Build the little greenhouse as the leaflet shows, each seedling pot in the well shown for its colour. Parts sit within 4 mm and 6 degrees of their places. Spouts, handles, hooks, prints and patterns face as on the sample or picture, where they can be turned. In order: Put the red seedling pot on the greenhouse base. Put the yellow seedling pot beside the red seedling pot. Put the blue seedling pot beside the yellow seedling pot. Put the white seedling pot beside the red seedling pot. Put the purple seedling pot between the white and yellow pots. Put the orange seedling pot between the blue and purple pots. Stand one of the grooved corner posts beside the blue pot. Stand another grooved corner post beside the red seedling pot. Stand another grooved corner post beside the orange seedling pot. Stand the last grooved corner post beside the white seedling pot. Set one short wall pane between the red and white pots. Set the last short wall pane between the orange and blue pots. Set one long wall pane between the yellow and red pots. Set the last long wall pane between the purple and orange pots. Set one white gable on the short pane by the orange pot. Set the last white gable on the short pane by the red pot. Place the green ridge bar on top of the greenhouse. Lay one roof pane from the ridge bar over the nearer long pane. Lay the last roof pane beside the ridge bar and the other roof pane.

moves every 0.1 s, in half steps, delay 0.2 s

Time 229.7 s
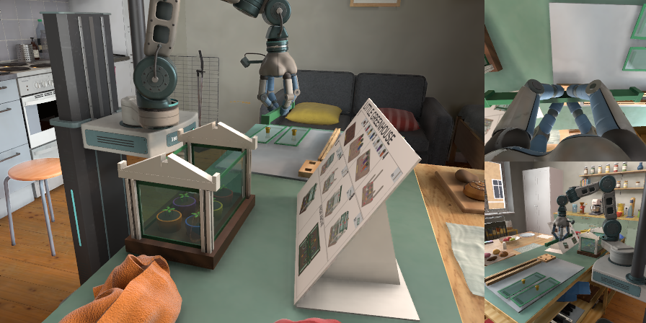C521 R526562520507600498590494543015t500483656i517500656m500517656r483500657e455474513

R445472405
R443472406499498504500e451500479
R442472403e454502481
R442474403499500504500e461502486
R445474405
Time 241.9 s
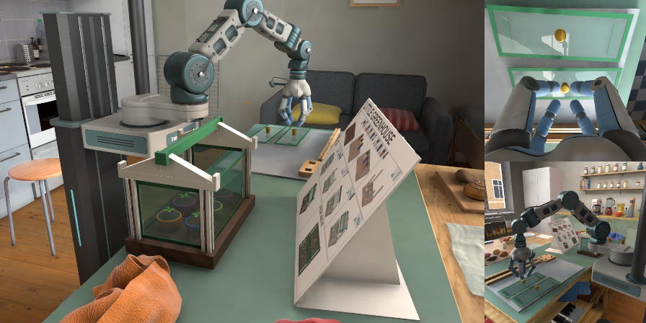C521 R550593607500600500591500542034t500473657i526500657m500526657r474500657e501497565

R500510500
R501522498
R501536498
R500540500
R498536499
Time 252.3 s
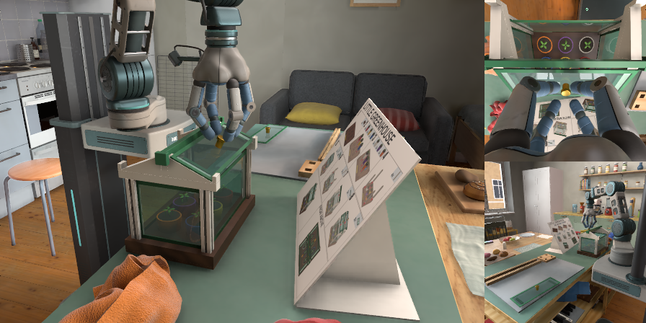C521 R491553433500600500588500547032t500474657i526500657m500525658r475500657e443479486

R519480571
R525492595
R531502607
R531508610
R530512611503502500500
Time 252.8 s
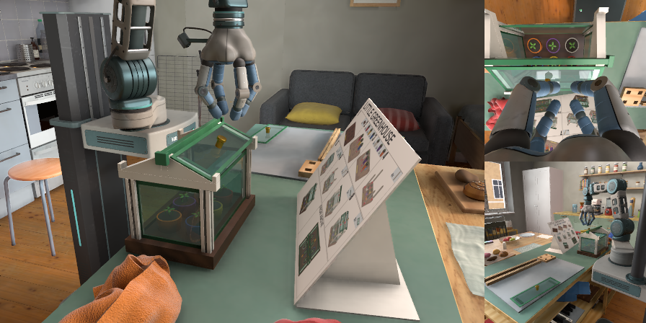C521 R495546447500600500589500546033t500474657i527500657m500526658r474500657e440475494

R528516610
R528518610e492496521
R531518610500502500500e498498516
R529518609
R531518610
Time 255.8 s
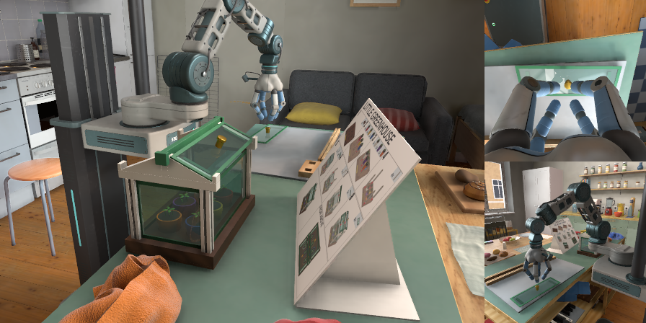C521 R525590614500600500593500537033t500474657i527500657m500526658r474500657e487487565

R498500499500500500500
hold
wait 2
R501510498
R503522500
R503536500
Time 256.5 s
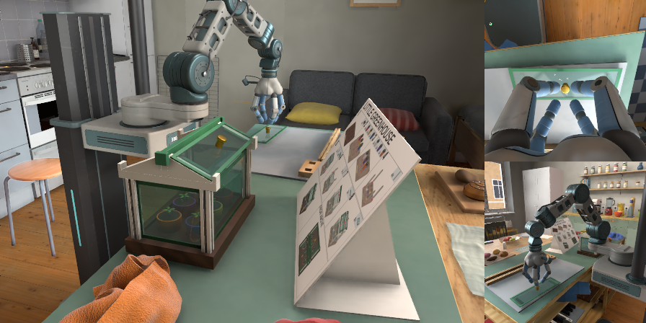C521 R525593615500600500593500537033t500474657i527500657m500526658r474500657e488489566

R502540501
R498536499
R498526499
R501514498
hold
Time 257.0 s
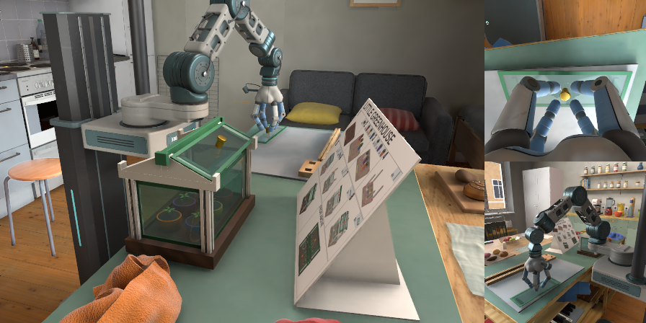C521 R525601615500600500593500537033t500474657i527500657m500526658r474500657e490492569

hold
Rt500504500i495500500m500495500r505500500
hold
Rt500504500i495500500m500495500
Rt500504500i495500500m500495500r505500500
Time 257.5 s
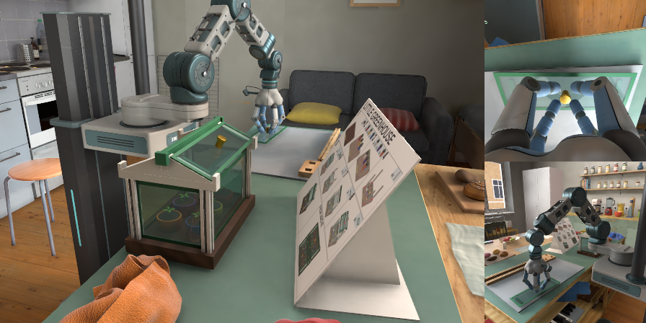C521 R526603614500600500593500537029t500476657i525500657m500524658r476500657e491493570

Rt500504500i495500500m500495500r505500500
Rt500504500i495500500m500495500r505500500
Rt500505500i495500500m500495500r505500500
Rt500505500i495500500m500495500r505500500
Rt500502499i496500498m500496498r504500498
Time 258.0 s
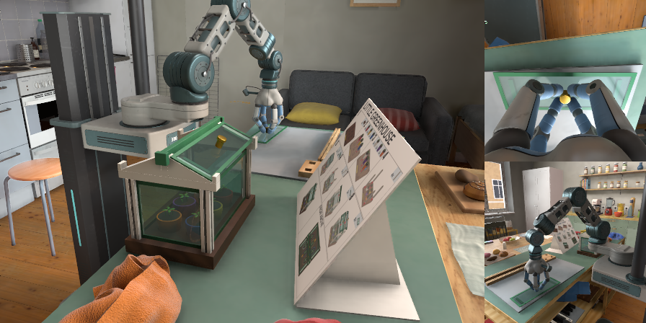C521 R526603614500600500593500537016t500482658i518500658m500517658r483500658e491493570

Rt500507496i488500493m500488493r512500493
Rt500512493i480500488m500480488r520500488
Rt500514492i478500487m500478487r522500487
Ri479500488r521500488
Rt500512493r520500488
Ri480500488
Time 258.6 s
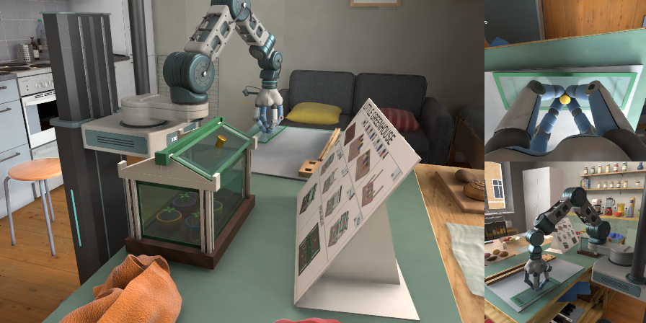C521 R526603614500600500593500537011t500484657i515500657m500514657r485500657e491493570

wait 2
R498484499
R498468496
R495450479
R492440460
R487434436500498500500
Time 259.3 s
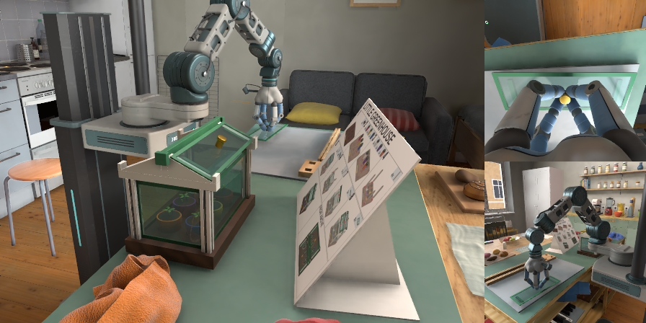C521 R525600614500600500593500537011t500485656i515500656m500514657r485500656e490491568

R484436417
R481440404
R480444399499498502500
R480446399
R481448397
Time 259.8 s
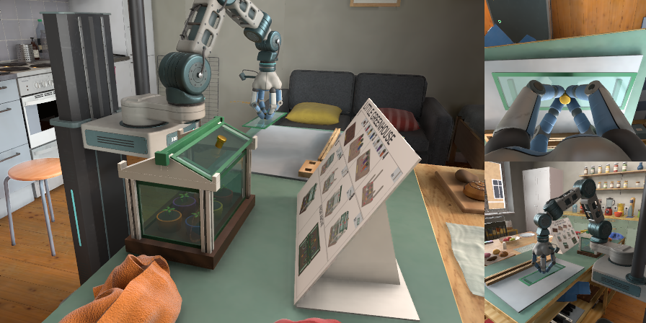C521 R522584597501600501593499538011t500485656i515500656m500514657r485500656e480481551

R481452397499498502500
R480452396
R480452396
R480452396499498502500
R480452396
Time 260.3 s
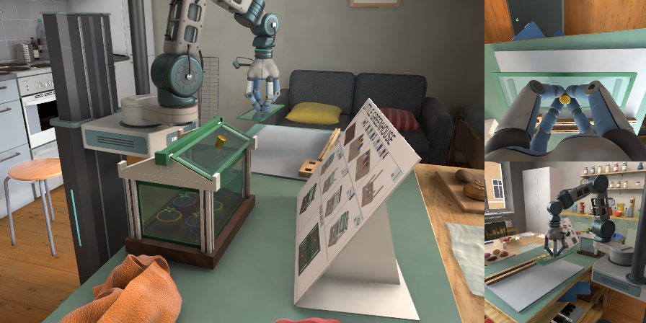C521 R517571570500600501592500540011t500485656i515500656m500514657r485500656e466474529

R480452399498498499500
R477454396498498499500
R475458395
R473460395499498502500
R470462396
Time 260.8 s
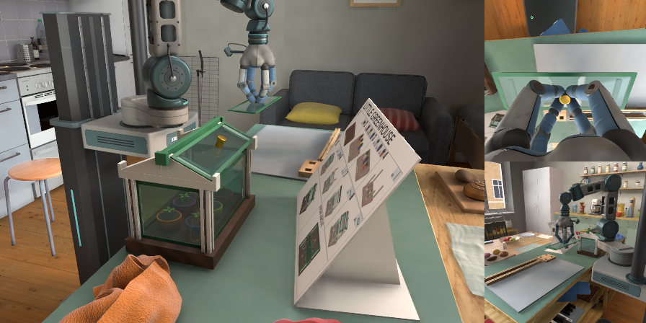C521 R511558543501600500591499541011t500485656i515500656m500514657r485500656e448473514

R465466395499498502500
R463468396
R460472396497498500500e449500488
R457476396
R453478396500498500500
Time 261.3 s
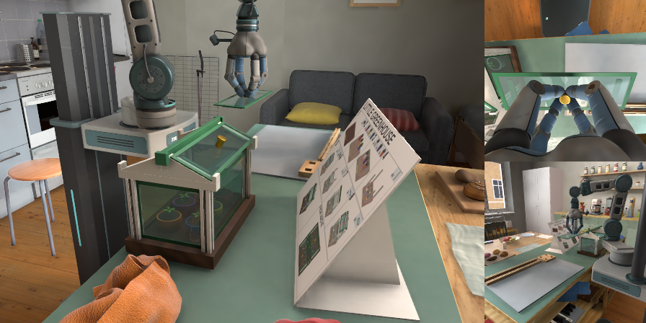C521 R504550518500600501590500543011t500485656i515500656m500514657r485500656e431473509

R454480397500498500500
R450484399
R447488399497498500500
R446488398
R446488398
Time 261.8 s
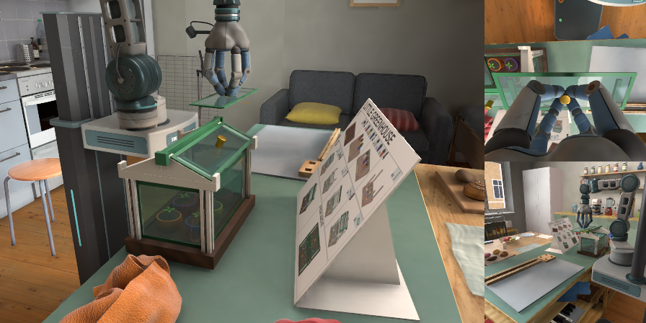C521 R490543488500600501590499545011t500485656i515500656m500514657r485500656e421473509

R446492398
R447496399498498499500
R449502400
R449508403
R457518416499500502500
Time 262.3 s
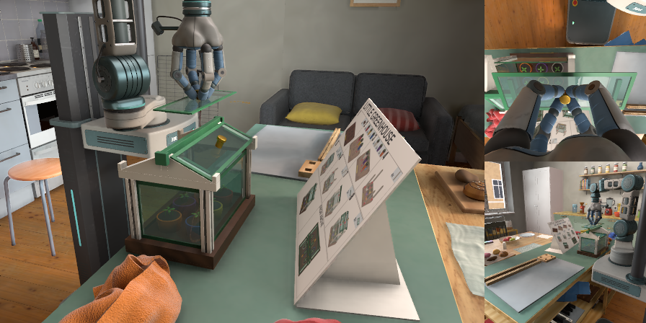C521 R476541462500600501589499546011t500485656i515500656m500514657r485500656e419473507

R467528434
R482534457
R491534478497500500500
R498522493
hold
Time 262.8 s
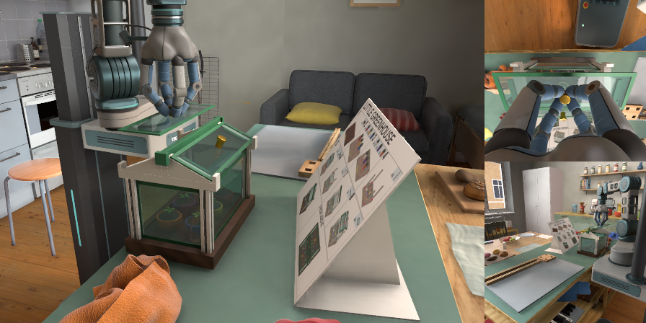C521 R465546443500600501589499547011t500485656i515500656m500514657r485500656e422473499

hold
hold
hold
R502508501
R500518503
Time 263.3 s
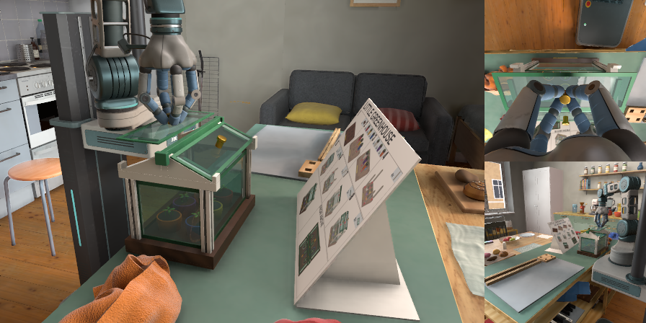C521 R465549442500600500589500547011t500485656i515500656m500514657r485500656e422473499

R502520501
R503514500
R503510500
R503510500t500509496i485500492m500484491r515500492
R502510501t500503498i495500497m500494497r505500497
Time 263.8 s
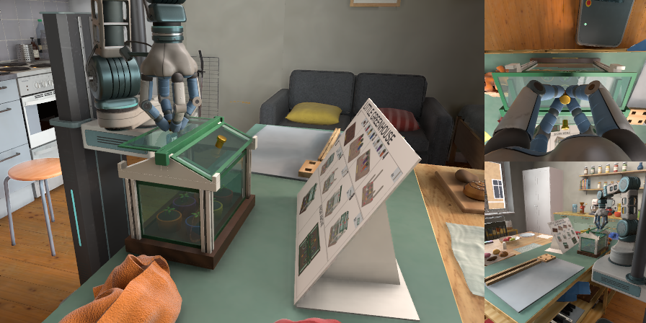C521 R466553442500600500589500547011t500485656i515500656m500514657r485500656e422474498

R500510500t500499500i501500500m500501500r499500500
R500514500i501500500e495502494
R500516500
R500516500m500501501
R499514502m500501501
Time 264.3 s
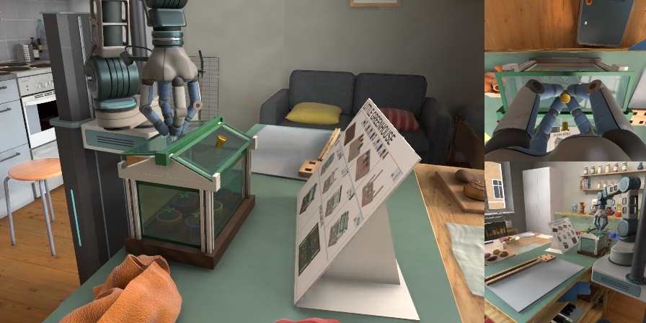C521 R466555442501600500588500547015t500481657i519500658m500514656r485500656e422474498

R495510504t500504498i495500498m500501501r499500501
R489506505t500505498
Rt500506497i493500497
Rt500506497m500501501
Rt500506496i492500496r499500500
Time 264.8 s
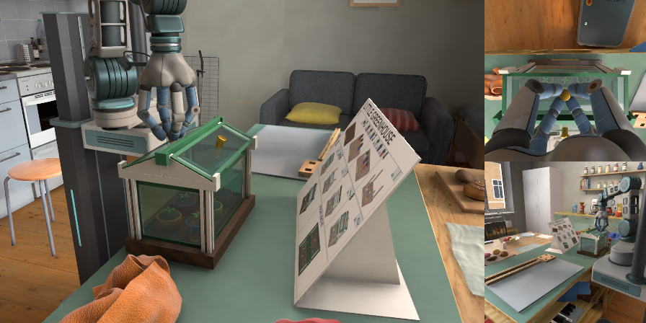C521 R464558442501600500588500547016t500480658i520500658m500515657r485500656e421474497

Rt500507497m500501501
Rt500507497i491500496
Rt500503497i496500496m500506501r494500501
R497498500m500507501
R497494500t500498497i500500496m500513501r489500501
R497492500t500496499i502500497m500513501r488500501
R499494502t500493501i504500499m500508500r495500500
Rt500495503i506500502m500501500
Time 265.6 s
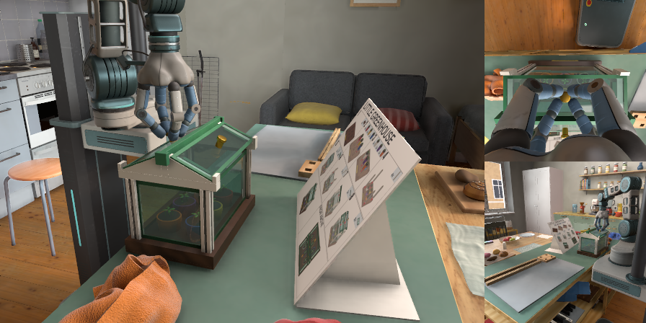C521 R464557442500600500588500547024t500481654i518500655m500524657r477500657e421474498

Ri505500503m500497500r502500500
Rt500499502i504500503
Ri502500502
R500496500
R500486500
R500472500
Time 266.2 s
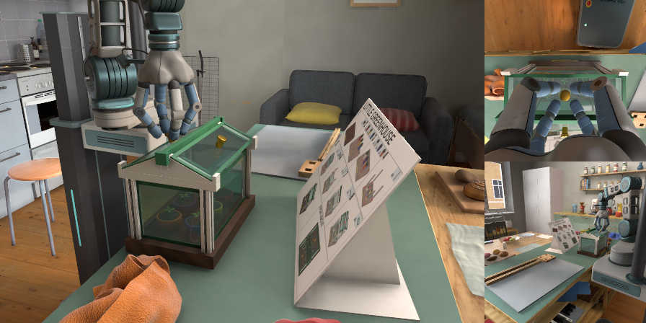C521 R463557443500600500588500547032t500475657i525500657m500526657r474500657e420474498

R500456500
R500444500t500494500i506500500m500506500r494500500
R500436500t500486500i514500500m500514500r486500500
R500432500
R500444500
